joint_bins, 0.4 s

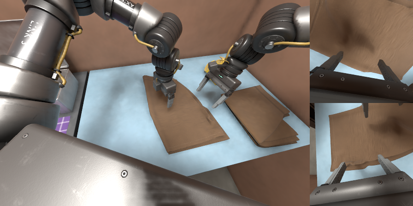R joints 118 20 -120 101 -51 39 -134, 483 -107 964, -25 25 -93, 76 65 -3, 95. L joints 117 11 -116 114 -60 15 146, 457 83 927, 2 -2 -100, -72 -70 0, 104. Torso joints 663. Base. Head 17 54. Camera 120 21 1349, 56 17 -81, 30 -96 0

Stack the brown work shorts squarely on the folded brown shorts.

119 109 129 122 124 94 165 246 133 129 128 152 133 124 104 242 128 128 128 128 128 128
